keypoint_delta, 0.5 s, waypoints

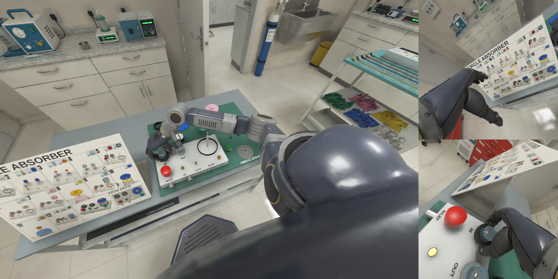R -213 556 319, -1 100 0, -96 0 -30, 53, tips 14 12 125, 24 81 126, 5 80 126, -10 43 56, -22 42 51. L -463 322 -12, 0 100 0, 50 0 -86, 96, tips 15 12 123, 21 -106 124, 4 -106 125, -13 -107 122, -28 -104 102. Base. Head -30 54. Camera 631, 0 81 59, 100 0 0

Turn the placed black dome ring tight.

R500501500504499502496499500t501499500i500502500m501503500r500498508l500498505 L500500500500500500500500500 B500500500
